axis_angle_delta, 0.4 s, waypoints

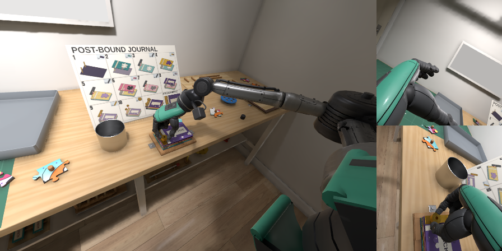R 497 -247 65, -2 0 -100, 57 82 -1, 8, tips 15 32 124, 15 63 125, 6 45 62, -10 43 56, -22 41 51. L 364 393 286, 69 -71 -14, -69 -60 -41, 96, tips 15 12 123, 21 -106 124, 4 -106 125, -13 -107 122, -28 -104 102. Base. Head -37 29. Camera 181 -54 440, 56 -52 -64, -58 -80 15

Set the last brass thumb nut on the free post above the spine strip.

right position: 0.1 -0.3 0.1; gripper: 0.0; thumb: 0.1 1.1 -0.3; index: 0.2 -1.0 -0.3; middle: 0.0 0.0 0.0; ring: 0.0 -0.1 0.0; little: 0.1 0.0 0.1
left position: 0.0 0.0 0.0
base: 0.0 0.0 0.0
